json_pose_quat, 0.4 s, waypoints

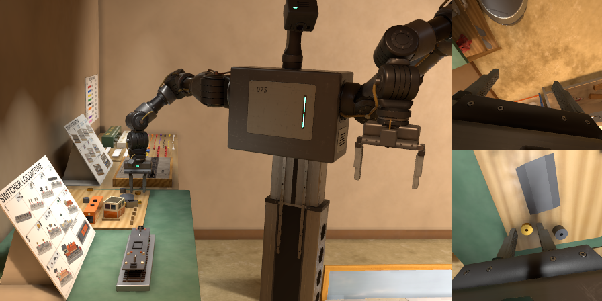R -19 -655 31, 0 0 -100, 54 -84 0, 41. L 440 366 349, 0 0 -100, 0 100 0, 110. Base. Camera 1477 489 605, -88 -44 -21, -45 89 4
{"right": {"position": [-0.019, -0.655, 0.031], "rotation": [0.002, -0.959, -0.283, 0.000], "gripper": 0.041}, "left": {"position": [0.440, 0.366, 0.349], "rotation": [0.000, 0.000, -1.000, 0.000], "gripper": 0.110}, "base": [0.000, 0.000, 0.000]}

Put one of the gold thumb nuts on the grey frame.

{"right": {"position": [-0.019, -0.655, 0.026], "rotation": [0.001, -0.959, -0.283, 0.000]}, "left": {"position": [0.439, 0.366, 0.349]}}
